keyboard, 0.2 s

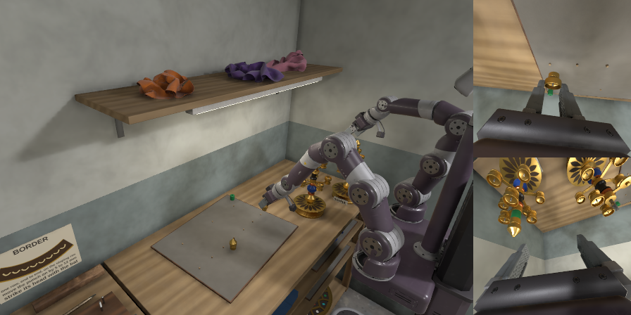R 538 465 1241, -34 79 51, -83 0 -55, 94. L 141 748 1084, -38 79 47, -78 0 -63, 30. Base. Camera 843, 1 43 90, 100 -2 0

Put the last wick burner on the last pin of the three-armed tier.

L> d23 r41 w5 e2 x30
